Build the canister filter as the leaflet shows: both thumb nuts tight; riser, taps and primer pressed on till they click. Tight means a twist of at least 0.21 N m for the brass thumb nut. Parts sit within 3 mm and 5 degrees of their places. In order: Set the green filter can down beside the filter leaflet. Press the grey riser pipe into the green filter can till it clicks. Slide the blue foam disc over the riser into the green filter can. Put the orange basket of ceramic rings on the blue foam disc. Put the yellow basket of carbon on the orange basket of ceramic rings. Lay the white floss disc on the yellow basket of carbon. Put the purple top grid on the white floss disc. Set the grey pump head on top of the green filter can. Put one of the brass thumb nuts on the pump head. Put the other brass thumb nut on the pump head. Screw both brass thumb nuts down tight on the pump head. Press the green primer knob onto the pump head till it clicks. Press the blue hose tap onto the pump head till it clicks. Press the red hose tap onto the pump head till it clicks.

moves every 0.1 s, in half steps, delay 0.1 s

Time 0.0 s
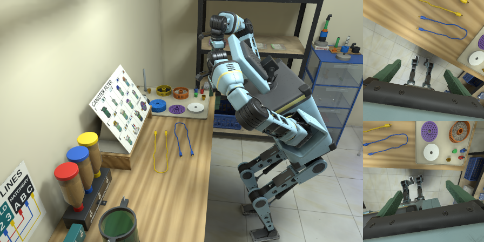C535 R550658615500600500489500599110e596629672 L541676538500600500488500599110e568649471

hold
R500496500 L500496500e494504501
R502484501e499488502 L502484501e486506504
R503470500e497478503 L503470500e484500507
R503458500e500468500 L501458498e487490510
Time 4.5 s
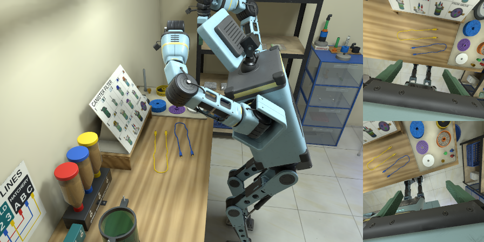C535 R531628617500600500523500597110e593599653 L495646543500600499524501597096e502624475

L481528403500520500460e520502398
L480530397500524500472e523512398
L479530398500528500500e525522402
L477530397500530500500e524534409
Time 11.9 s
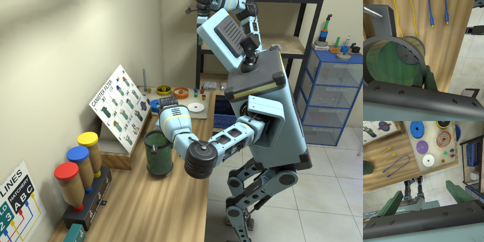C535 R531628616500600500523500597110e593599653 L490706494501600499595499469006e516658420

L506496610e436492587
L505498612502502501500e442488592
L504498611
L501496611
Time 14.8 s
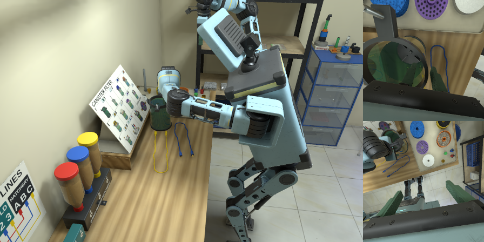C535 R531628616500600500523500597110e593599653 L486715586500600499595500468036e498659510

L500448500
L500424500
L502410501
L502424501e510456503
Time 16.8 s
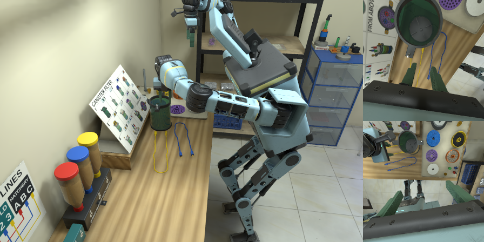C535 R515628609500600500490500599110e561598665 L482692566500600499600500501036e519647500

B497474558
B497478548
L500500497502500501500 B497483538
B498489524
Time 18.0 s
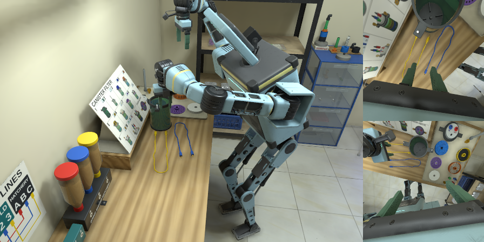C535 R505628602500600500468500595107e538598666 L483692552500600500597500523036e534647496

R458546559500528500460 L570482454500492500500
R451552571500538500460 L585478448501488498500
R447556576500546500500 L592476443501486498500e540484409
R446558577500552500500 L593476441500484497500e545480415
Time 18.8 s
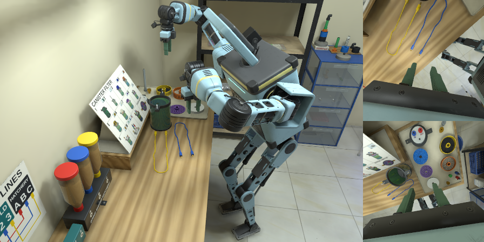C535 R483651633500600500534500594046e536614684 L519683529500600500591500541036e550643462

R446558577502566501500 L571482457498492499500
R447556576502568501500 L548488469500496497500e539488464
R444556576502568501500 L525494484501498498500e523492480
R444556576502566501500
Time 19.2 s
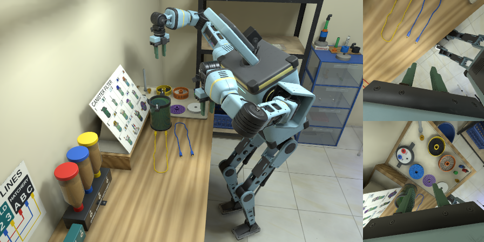C535 R471664650500600500576500565046e536621689 L532680520499600500589500546036e560641450

R443560577500566500500 L500500500
R443558577500564500500
R445558579502562501500
R446556574502560501500
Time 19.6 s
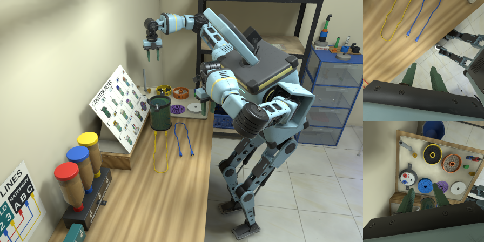C535 R458677667501600499598499521046e532626690 L532680520500600500589500546036e561640450

R444558576502556501500
R444556576502550501500
R446556574502546501500
R448554571502540501500
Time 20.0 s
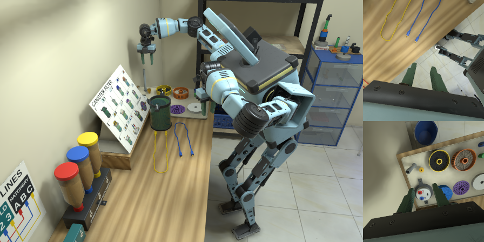C535 R447690683501600500598499480046e524630687 L532680520500600500589500546036e561640450

R458542556500528503500
R469528539500516503500
R482514519
R493504505502502501500
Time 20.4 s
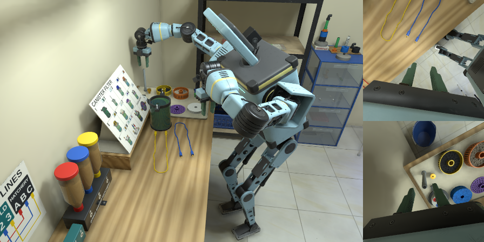C535 R439698695500600500592500461046e515637681 L532680520500600500589500546036e561640450

hold
R500498500500500500500
hold
hold
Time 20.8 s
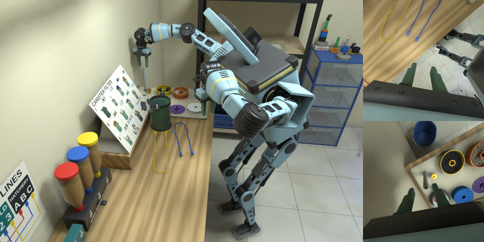C535 R438698695500600500592500461046e514638680 L532680520500600500589500546036e561640450

hold
R503516493
R506532487
R505540491
R503540497
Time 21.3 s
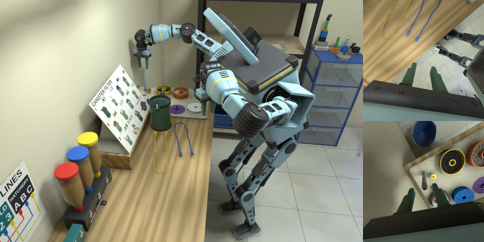C535 R439702693500600500592500461046e514638681 L532680520500600500589500546036e561640450

R501540498
R500534500
R500518500
R500506500
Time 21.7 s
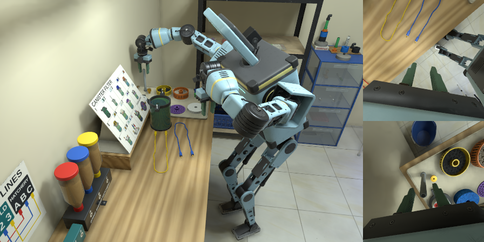C535 R439710693500600500592500461046e514641682 L532680520500600500589500546036e561640450

hold
R500500500500500500460
R500500500500500500460
R500500500500500500460
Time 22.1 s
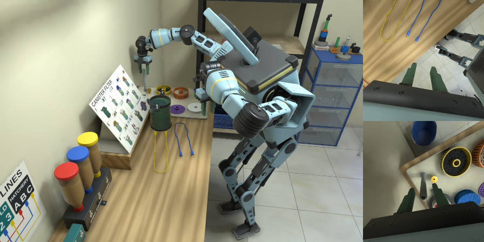C535 R439711693500600500592500461037e514641682 L532680520500600500589500546036e561640450

R500500500500500500470
hold
hold
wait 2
R500470500
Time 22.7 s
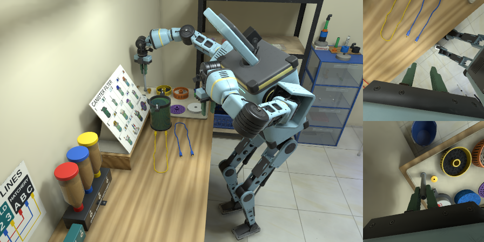C535 R439711693500600500592500461015e514641682 L532680520500600500589500546036e561640450

R502440494
R507418475
R515412453
R520416434
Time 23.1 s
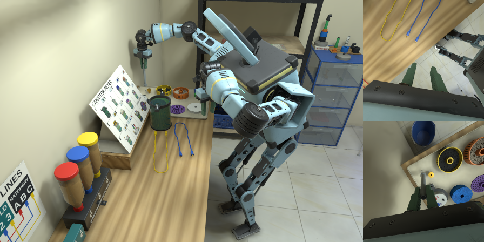C535 R440697689500600500592500461015e516636682 L532680520500600500589500546036e561640450

R523426423
R526436416e524462499
R530440409
R531448407
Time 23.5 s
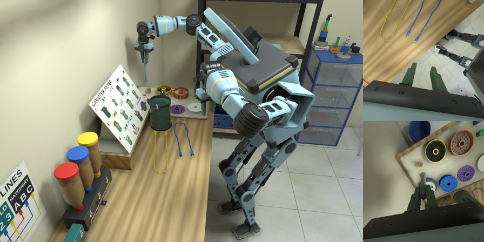C535 R446681672500600501592500461015e522626682 L532680520500600500589500546036e561640450

R531454404
R530456401497500500500
R533460398
R532466400
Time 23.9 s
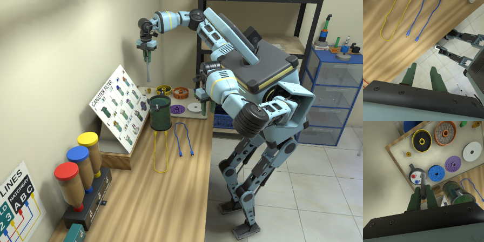C535 R453671651500600500592500461015e525617678 L532680520500600500589500546036e561640450

R531470397
R533474395e495476465
R534478397e488488470
R533484398e480500474
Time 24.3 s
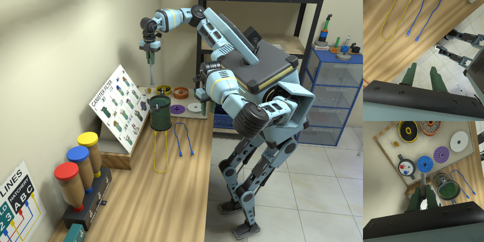C535 R460665628500600500592500461015e525610671 L532680520500600500589500546036e561640450

R534490397e470508473
R533500395e465512470
R531510397e464510461
R531530404e459522465
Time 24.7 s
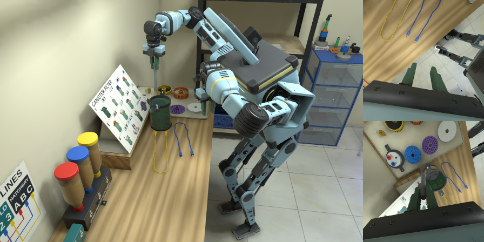C535 R467664605500600500592500461015e520611664 L532680520500600500589500546036e561640450

R528552414e459528467
R517580447e468528479
R508600478e474530494
R504608495e473538502
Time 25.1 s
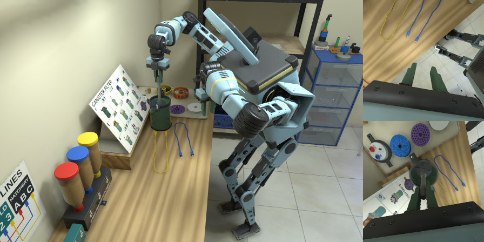C535 R472677590500600500592500461015e511616657 L532680520500600500589500546036e561640450

R502606501e470552509
R499586502e475548508
R500558500e486526502
R500530500e493512499
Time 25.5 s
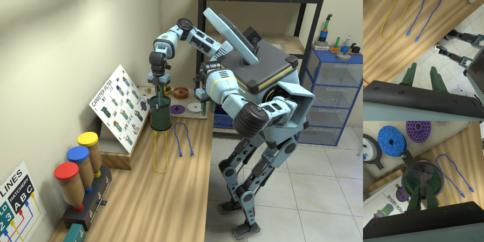C535 R472698590500600500592500461015e506625658 L532680520500600500589500546036e561640450

hold
hold
hold
hold
R502520504
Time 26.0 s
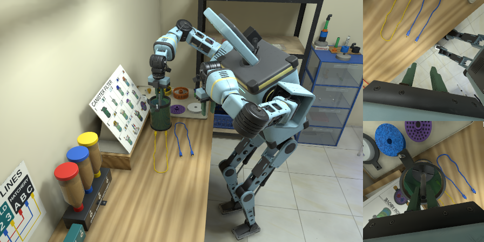C535 R472700590500600500592500461015e505627658 L532680520500600500589500546036e561640450

R502538507
R499538504
R499526502 L500500500
R500524500
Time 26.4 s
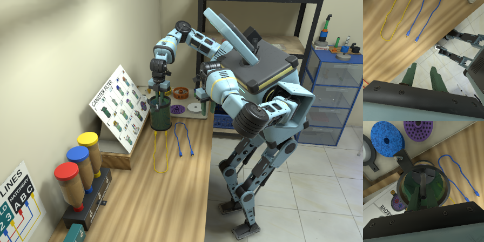C535 R472707591500600500592500461015e504629658 L532680520500600500589500546036e561640450

R501520498
R501512498
hold
hold
R499510502
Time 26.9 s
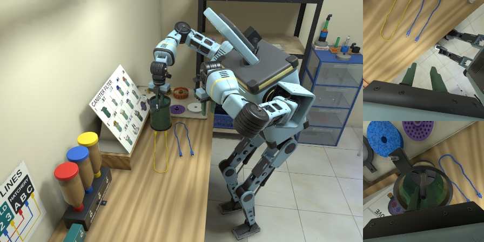C535 R473710590500600500592500461015e503630657 L532680520500600500589500546036e561640450

R499516502
R500522500
R500526500
hold
hold
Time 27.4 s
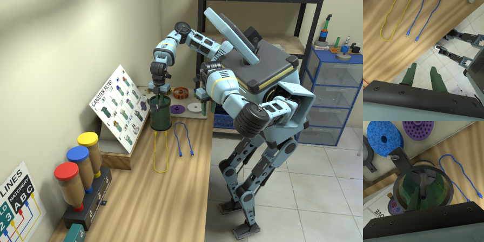C535 R472710590500600500592501461015e503630656 L533680520500600500589500546036e561640450

R500516503
R500508503
R502502501
R502496501
hold
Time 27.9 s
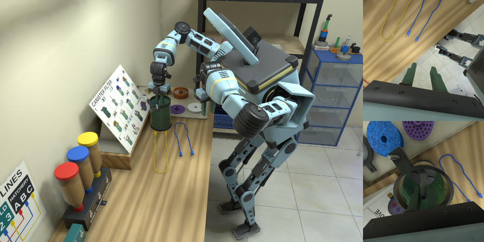C535 R472710590500600500592500461015e503630657 L532680520500600500589500546036e561640450

hold
R502496501
hold
hold
R500498500500500500526
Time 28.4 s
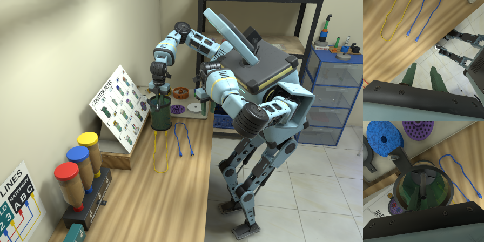C535 R473710591500600500592500461015e503630657 L532680520500600500589500546036e561640450

R500500500
hold
R500500500
R500484500
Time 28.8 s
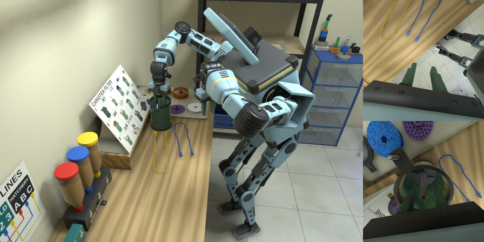C535 R473710591500600500592500461041e503630657 L532680520500600500589500546036e561640450

R500464500e506492505
R500446500e509488508
R500438500
R500446500
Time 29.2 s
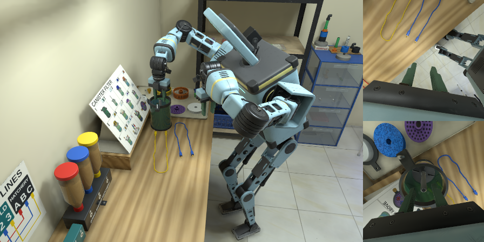C535 R473701591500600500592500461041e504628658 L532680520500600500589500546036e561640450

R500462500
R500482500
hold
R500500500
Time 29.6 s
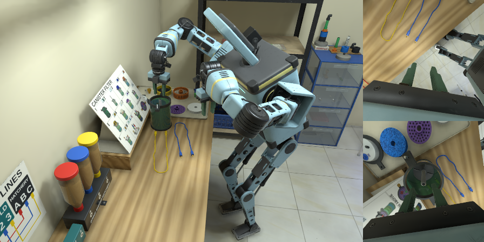C535 R473694591500600500592500461041e506624659 L532680520500600500589500546036e561640450

hold
R499498504500500500540
R495494522500500500540
R491488547500502500540
R485484573500502500540
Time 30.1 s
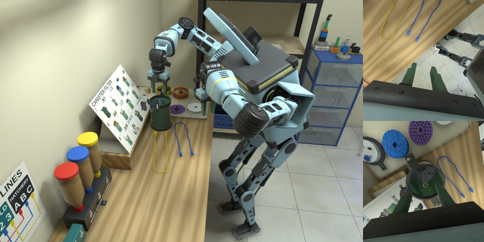C535 R472693594500600500592500461066e507625660 L532680520500600500589500546036e561640450

R484484590500502500537
R482490599500502500500e532526569
R484502597501502498500e528536564
R482522593501504498500
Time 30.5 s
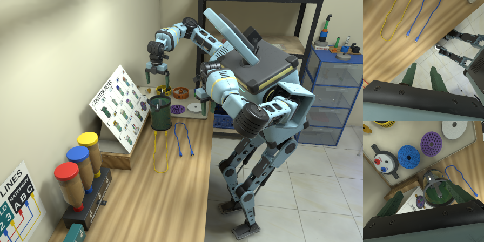C535 R468690614500600499591500459110e513628674 L532680520500600500589500546036e561640450

R482542586
R488562570502502501500
R492580552502504501500
R494592533
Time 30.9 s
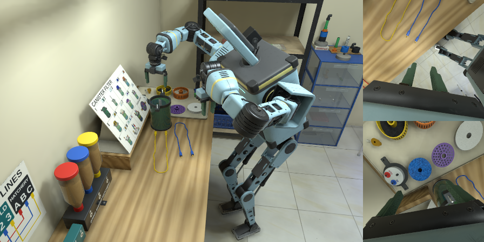C535 R465701631500600500590500457110e519637685 L532680520500600500589500546036e561640450

R497596520500502500500
R498596512500502500500e489534501
R501590506
R500572503500502500500
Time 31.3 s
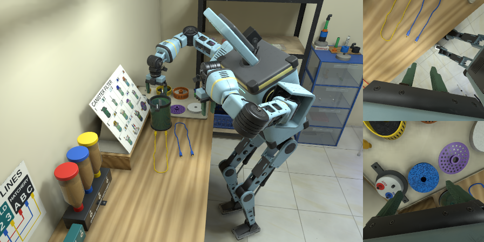C535 R464722635501600500590500456110e518644687 L532680520500600500589500546036e561640450

R500548500
R500526500
hold
hold
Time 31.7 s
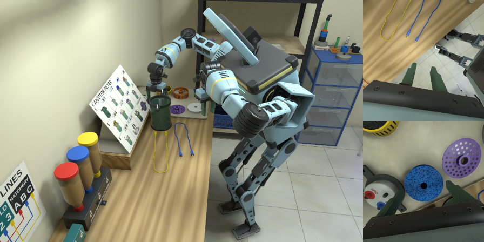C535 R464731635500600500589499455110e515647685 L532680520500600500589500546036e561640450

hold
hold
R501512498
R501524498
R500526500
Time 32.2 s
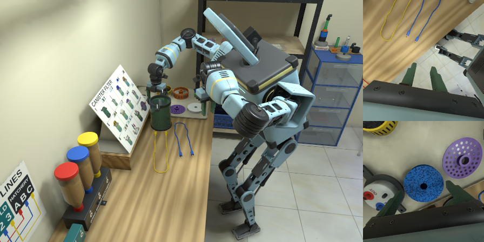C535 R465733635501600500589499455110e515647685 L532680520500600500589500546036e561640450

R500520500
R502520501
R500518500
R500510500
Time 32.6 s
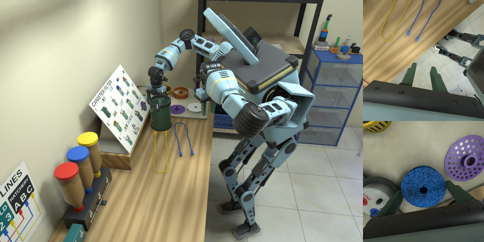C535 R465738635500600500589500455110e514649684 L532680520500600500589500546036e561640450

hold
hold
R500500500500500500489
hold
hold
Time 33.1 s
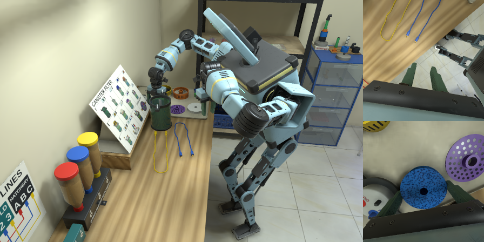C535 R464739635500600500589500455105e513649684 L532680520500600500589500546036e561640450

hold
hold
hold
hold
R500474500
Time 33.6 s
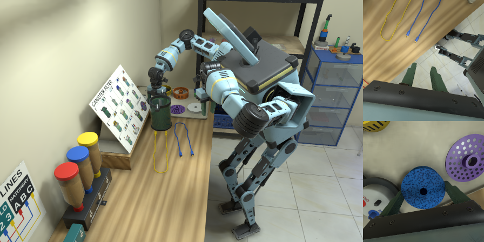C535 R464739635500600500589500455099e513649684 L532680520500600500589500546036e561640450

R500446500
R500420500e520484516
R500406500e523484519
R500400497
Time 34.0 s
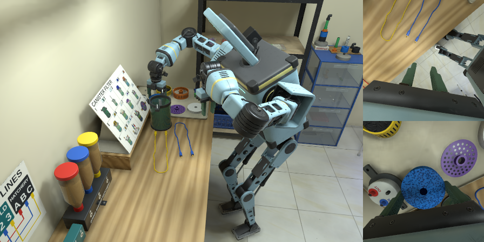C535 R464725635500600500589500455099e516646686 L532680520500600500589500546036e561640450

R499400494
R501400493
R502398488
R503400480
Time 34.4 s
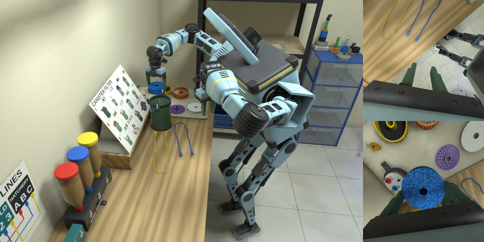C535 R465703634500600500589500455099e520641688 L532680520500600500589500546036e561640450

R505406465
R509424443e486460466
R513446423e479460455
R516476410e474462446
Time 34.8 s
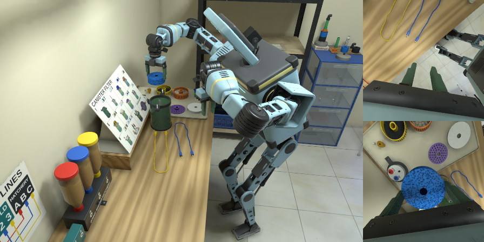C535 R467684624500600500589500455099e519632683 L532680520500600500589500546036e561640450

R515500404e471468441
R516516403e469478439
R516522410e471484441
R514522432e476490453
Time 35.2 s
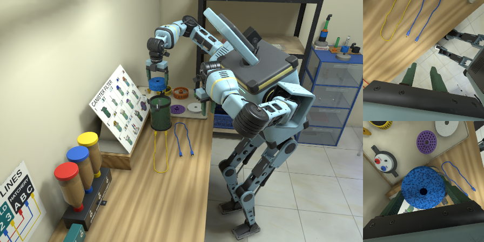C535 R470685603501600501589500455099e513624669 L532680520500600500589500546036e561640450

R509516453499500502500
R504508475
hold
R500500500
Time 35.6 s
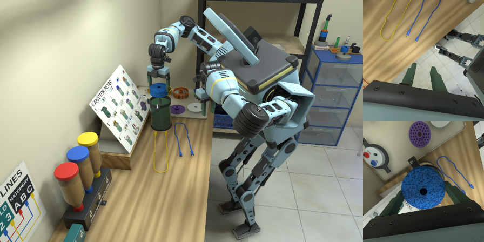C535 R472687594500600500589500455099e509622661 L532680520500600500589500546036e561640450

hold
hold
hold
R503516487
R504532475
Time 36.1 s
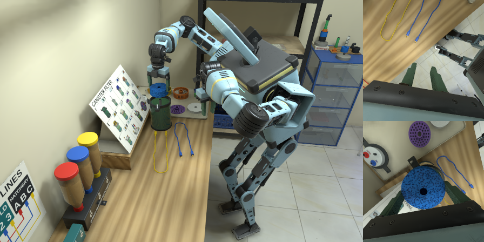C535 R472687594500600500589500455099e509623662 L532680520500600500589500546036e561640450

R505540481
R502538491
R500534500
R500530500
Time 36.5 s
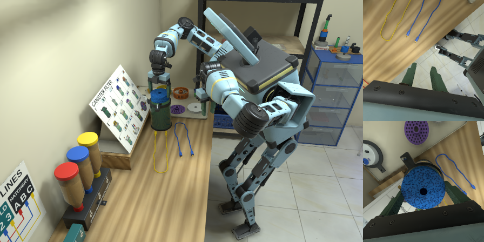C535 R473695591500600500589500455099e506624658 L532680520500600500589500546036e561640450

R500530500
R500530500
R500520500
hold
